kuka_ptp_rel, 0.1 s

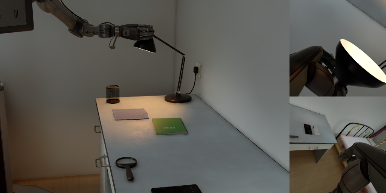R joints 31 49 98 45 -88 14, 688 -494 390, 0 0 -100, 100 0 0, 114, tips 18 -13 147, 25 124 148, 5 125 149, -15 125 145, -33 123 122. L joints -15 58 124 -30 -58 -9, 502 687 415, 33 94 1, -94 33 5, 48, tips 19 -23 148, 25 -88 149, 4 -89 149, -15 -85 145, -32 -102 131. Torso joints 936. Camera 1739 -1143 655, -55 79 -27, 82 57 0

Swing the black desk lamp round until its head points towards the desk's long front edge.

L: PTP_REL {A1 2.37, A2 -2.43, A3 -0.59, A4 -0.61, A5 -2.31, A6 -2.84}
L: GRIP(33.2)
